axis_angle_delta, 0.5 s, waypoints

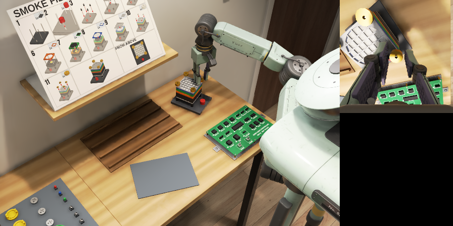R 746 -140 122, 0 0 -100, -25 -97 0, 27. Base. Camera -129 732 1164, 54 -44 -71, -62 -78 1

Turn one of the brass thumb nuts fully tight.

position: 0.5 0.1 1.8; rotation: 0.00 0.00 1.00 19.8; gripper: 3.3
